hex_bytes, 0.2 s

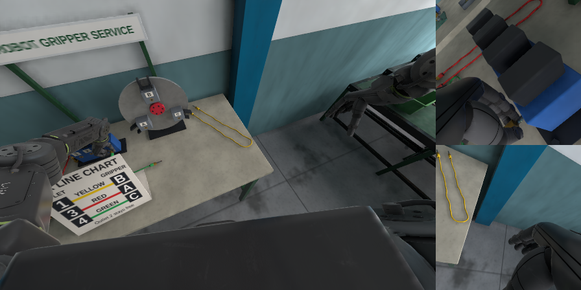R 351 320 279, -11 95 -29, 4 30 95, 81, tips 13 -10 103, 18 89 104, 3 90 105, -11 90 102, -24 88 86. L -545 643 367, 18 98 11, 91 -20 36, 7, tips 14 -28 104, 19 -46 105, 6 -50 105, -9 -36 47, -18 -35 43. Base. Camera 702, 0 85 53, 100 0 0

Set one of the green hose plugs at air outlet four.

800800800800800800000800800800800800800800800800800800800800800800800800800800800800FFF800800800800800800800800800800800800800800800800800800
